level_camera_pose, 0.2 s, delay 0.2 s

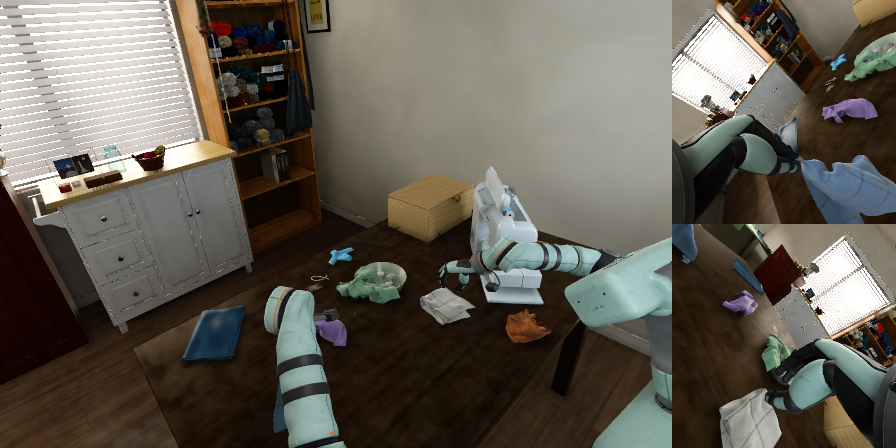R 271 680 850, -12 97 22, -83 -22 51, 22, tips 13 22 104, 18 57 106, 3 57 105. L -155 564 582, -7 99 14, 47 16 -87, 0, tips 11 -32 106, 19 -41 105, 4 -41 105. Base. Camera 845, -4 47 88, 100 8 0
R568670462488597522417478551022t500500500i500500500m500500500 L461641396493599514547516413000t500500500i500500500m500500500 B500500500

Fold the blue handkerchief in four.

R569669455487595527411476540022i500501500 L478628404492598518542520411000t503484495i498507497m500503498
